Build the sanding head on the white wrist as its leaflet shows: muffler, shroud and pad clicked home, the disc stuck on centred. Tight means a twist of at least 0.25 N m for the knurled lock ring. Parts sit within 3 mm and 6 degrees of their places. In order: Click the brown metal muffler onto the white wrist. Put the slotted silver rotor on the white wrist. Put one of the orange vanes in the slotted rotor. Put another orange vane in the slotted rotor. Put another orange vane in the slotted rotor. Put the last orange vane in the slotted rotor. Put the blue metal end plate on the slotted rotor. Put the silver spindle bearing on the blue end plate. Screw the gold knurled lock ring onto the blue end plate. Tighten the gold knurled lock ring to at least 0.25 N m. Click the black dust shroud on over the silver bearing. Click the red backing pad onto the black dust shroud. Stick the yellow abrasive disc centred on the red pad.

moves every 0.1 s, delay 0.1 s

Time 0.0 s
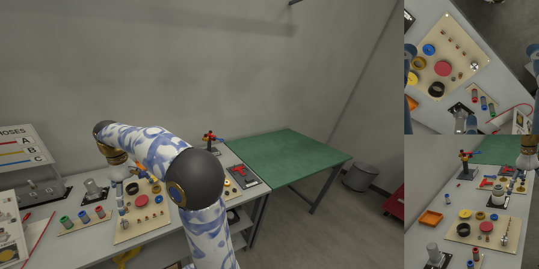C528 R426610341500600500423500436142t500418647i571541647m429541647e493544294 E461528

hold
E510504
E533514
E567527
E600541
E622550
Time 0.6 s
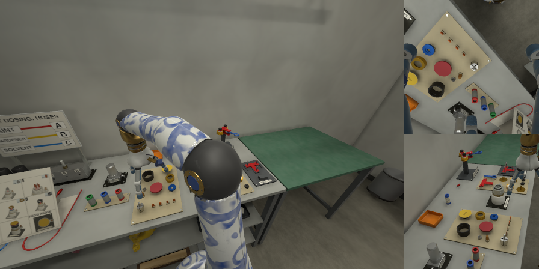C531 R445609351500600500414500449142t500418647i571541647m429541647e504543294 E470531

E629553
E619548
E595538
E558524
hold
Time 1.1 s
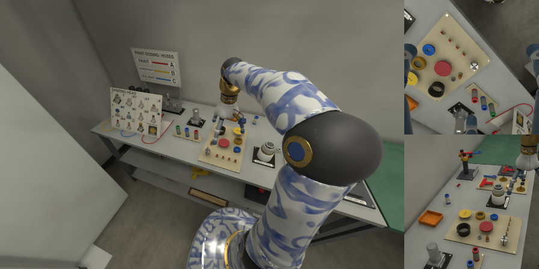C546 R523604360500600500400500508142t500418647i571541647m429541647e539538280 E505546

hold
hold
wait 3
B500501499
B504507491
B511519476
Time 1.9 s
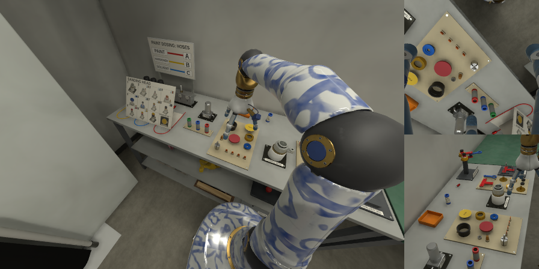C547 R531603358500600500401500514142t500418647i571541647m429541647e542538277 E509547

B518533459
B524542446
B528548439
B529549437
B527546441
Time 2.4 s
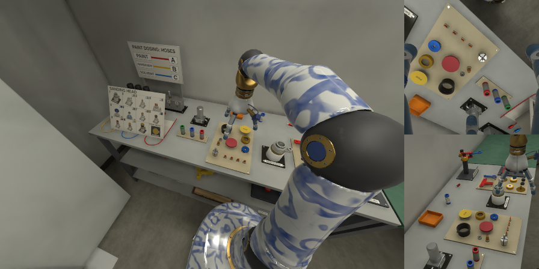C547 R531603358500600500401500514142t500418647i571541647m429541647e542538277 E509547

B522538451
B515528464
B507514483
hold
hold
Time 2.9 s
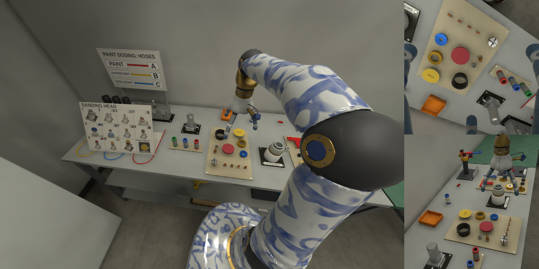C547 R531603358500600500401500514142t500418647i571541647m429541647e542538277 E509547

hold
hold
hold
hold
R497504503500507500500t500504500i496498500m504498500
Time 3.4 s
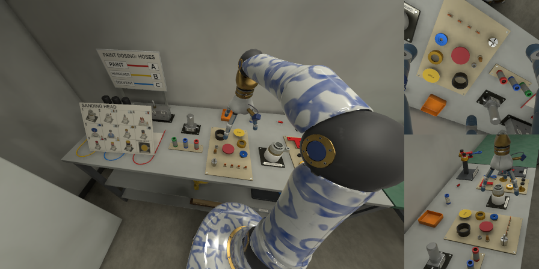C547 R531603358500600500401500514142t500418647i571541647m429541647e542538277 E509547

R493510507500515500500t500510500i492495500m508495500
R490522510500518500500t500512500i490494500m510494500
R488533512500517500500t500510500i491495500m509495500
R488539513500517500500t500507500i491495500m509495500
R487542513500518500500t500505500i491495500m509495500
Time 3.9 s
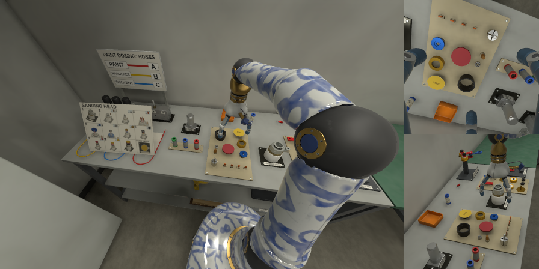C547 R527614362500600500408500539120t500432647i559534647m441534647e542540285 E509547

R486543513501518500500t500505500i491495500m509495500
R486543513501517500500t500506500i491495500m509495500
R487542513501517500500t500507500i491495500m509495500
R487542513501517500500t500508500i491494500m509494500
R488543512501518500500t500508500i490494500m510494500
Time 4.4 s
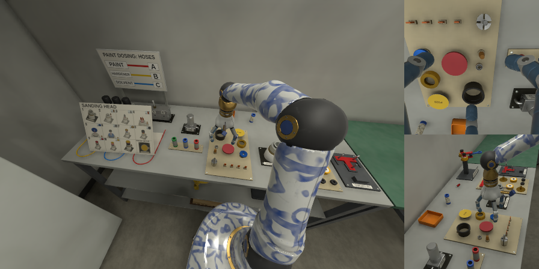C547 R519637369501600499425501567093t500441647i545526647m455526647e541546298 E509547

R489543511501518501500t500508500i490494500m510494500
R492539509501517501500t500508500i489494500m511494500
R494534506501517500500t500508500i489494500m511494500
R497526503501518500500t500511500i489494500m511494500
R499519501501517500500t500512499i489493499m512493499
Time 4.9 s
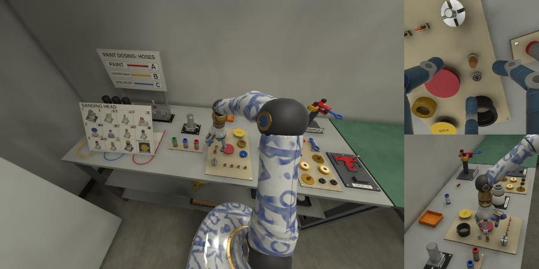C547 R515656374500600499448500585065t500453647i532518647m468518647e538553308 E509547

R500509500501510500500t500513499i488493499m512493499
R500503500t500513500i495497500m505497500
Rt500512500i496498500m504498500
R500500500500500500500t500512500i497499500m503499500
Rt500503499i493496498m507496498
